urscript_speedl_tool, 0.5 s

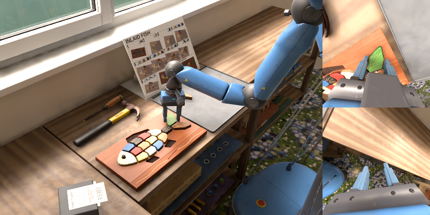R 667 676 1548, -19 87 44, 16 -42 89, 42. L 53 842 1072, -2 100 -9, 99 4 11, 47. Base. Camera 876, 1 59 81, 100 -1 0

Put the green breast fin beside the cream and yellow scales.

speedl(in_tool([0.000, 0.000, 0.000, 0.00, 0.00, 0.00]), a=5) # right
rq_move(142) # right
speedl(in_tool([0.037, 0.093, -0.080, 0.02, 0.04, -0.13]), a=5) # left
rq_move(127) # left
set_base([0.000, 0.000, 0.000])
